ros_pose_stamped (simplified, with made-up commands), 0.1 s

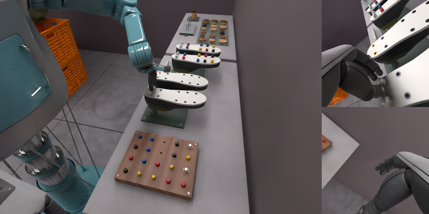R 407 -197 240, 0 0 -100, 100 0 0, 96, tips 15 -12 123, 21 106 124, 4 106 125. L 368 361 125, 0 0 -100, 29 -96 0, 20, tips 15 -29 124, 24 -64 126, 6 -64 126. Base. Camera 627 -218 586, -26 68 -68, 94 34 -1
right_pose: {position: {x: 0.4072, y: -0.1966, z: 0.2400}, orientation: {x: 0.707, y: 0.707, z: 0.000, w: 0.000}}
right_gripper: {position: 0.0960}
right_thumb: {thumb_x: 0.0150, thumb_y: -0.0120, thumb_z: 0.1231}
right_index: {index_x: 0.0212, index_y: 0.1056, index_z: 0.1243}
right_middle: {middle_x: 0.0040, middle_y: 0.1063, middle_z: 0.1253}
left_pose: {position: {x: 0.3682, y: 0.3607, z: 0.1248}, orientation: {x: -0.989, y: -0.146, z: -0.003, w: 0.000}}
left_gripper: {position: 0.0198}
left_thumb: {thumb_x: 0.0154, thumb_y: -0.0293, thumb_z: 0.1241}
left_index: {index_x: 0.0239, index_y: -0.0641, index_z: 0.1256}
left_middle: {middle_x: 0.0060, middle_y: -0.0640, middle_z: 0.1257}
base: {forward: 0.0000, left: 0.0000, turn_left: 0.000}

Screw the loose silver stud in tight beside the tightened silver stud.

right_pose: {position: {x: 0.4070, y: -0.1965, z: 0.2401}, orientation: {x: 0.707, y: 0.707, z: 0.000, w: 0.000}}
left_pose: {position: {x: 0.3682, y: 0.3607, z: 0.1225}, orientation: {x: -0.964, y: -0.266, z: 0.001, w: -0.002}}
left_gripper: {position: 0.0193}
left_thumb: {thumb_x: 0.0159, thumb_y: -0.0298, thumb_z: 0.1238}
left_index: {index_x: 0.0238, index_y: -0.0641, index_z: 0.1256}
left_middle: {middle_x: 0.0062, middle_y: -0.0637, middle_z: 0.1254}
